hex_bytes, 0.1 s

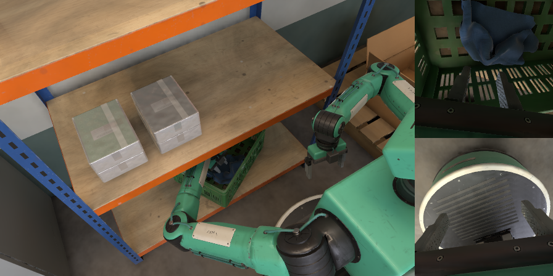R 341 929 511, 14 97 -21, 95 -7 31, 110. L -22 1165 675, 28 96 4, 63 -22 74, 40. Camera 1412, -6 81 58, 100 7 0

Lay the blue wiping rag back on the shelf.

80080080080080080000084A7D882B83182781E9BE
